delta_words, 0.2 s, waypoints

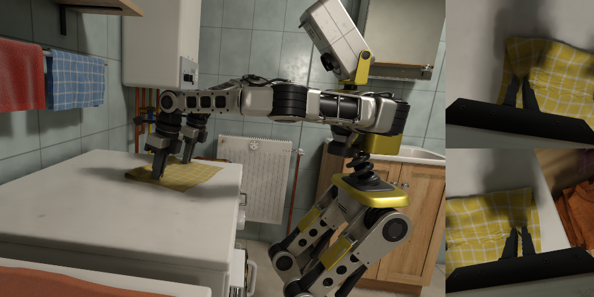R -104 252 921, -19 98 7, 31 0 95, 10. L -165 252 748, -19 98 7, 37 1 93, 12. Base. Camera 1120, 2 22 98, 100 -8 0

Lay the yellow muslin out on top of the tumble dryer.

R right 1 down 1 away 2 open 7 L left 1 down 1 near 2 tipright 1 open 5
